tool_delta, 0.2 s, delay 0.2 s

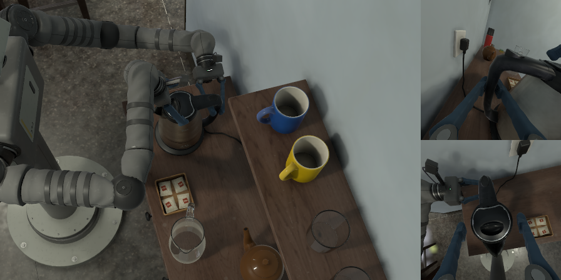R -23 1656 809, 41 91 11, 25 0 -97, 124. L 109 1757 831, 23 21 -95, -96 -13 -26, 12. Camera 1903, 5 92 38, 100 -5 0

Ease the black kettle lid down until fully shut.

R498500422500500500500 L500501486500500500544
